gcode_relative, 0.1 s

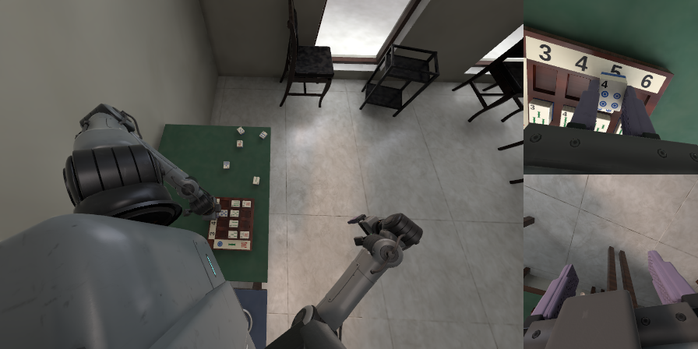R 536 -119 218, 0 0 -100, 0 -100 0, 94. L 64 279 72, 0 0 -100, 45 89 0, 31. Base. Head 59 69. Camera 189 48 928, 19 31 -93, 86 -51 0

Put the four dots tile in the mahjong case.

T2 G91 G1 X0.8 Y-15.6 Z-1.0 A0.1 B0.1 C-1.7 S1.1
